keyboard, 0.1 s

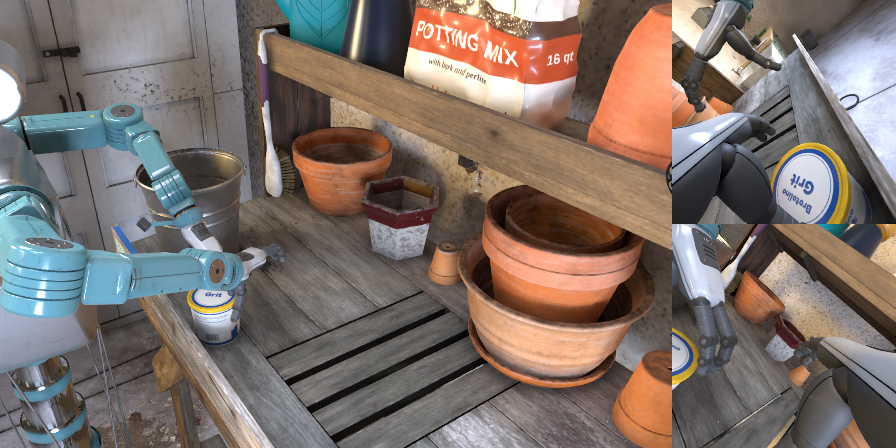R -160 713 1000, 17 94 29, 47 -34 81, 96, tips 15 -33 110, 21 126 110, 4 126 112. L -283 776 1111, 4 100 -4, -77 6 64, 96, tips 16 28 113, 21 -123 112, 4 -126 112. Camera 915, 0 49 87, 100 1 0

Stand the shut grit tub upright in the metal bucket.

L> f1 i1 j1
